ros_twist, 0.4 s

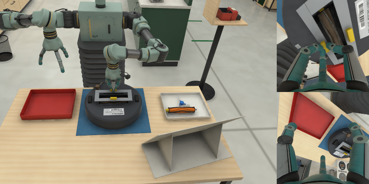R 435 -229 1077, 0 0 -100, 0 100 0, 142, tips 0 -82 147, 71 41 147, -71 41 147. L 478 68 927, 0 0 -100, 100 -1 0, 4, tips 0 18 145, 5 -4 146, -5 -4 146. Base. Camera 1431 58 1720, -75 12 -65, 11 99 6

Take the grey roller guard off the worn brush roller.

right_twist: {linear: {x: 0.000, y: 0.000, z: 0.000}, angular: {x: 0.00, y: 0.00, z: 0.00}}
right_gripper: {position: 0.142}
right_thumb: {thumb_x: 0.000, thumb_y: 0.000, thumb_z: 0.000}
right_index: {index_x: 0.000, index_y: 0.000, index_z: 0.000}
right_middle: {middle_x: 0.000, middle_y: 0.000, middle_z: 0.000}
left_twist: {linear: {x: 0.148, y: 0.000, z: 0.001}, angular: {x: 0.00, y: 0.00, z: 0.00}}
left_gripper: {position: 0.035}
left_thumb: {thumb_x: 0.000, thumb_y: 0.000, thumb_z: 0.000}
left_index: {index_x: 0.000, index_y: 0.000, index_z: 0.000}
left_middle: {middle_x: 0.000, middle_y: 0.000, middle_z: 0.000}
cmd_vel: {linear: {x: 0.000, y: 0.000}, angular: {z: 0.000}}
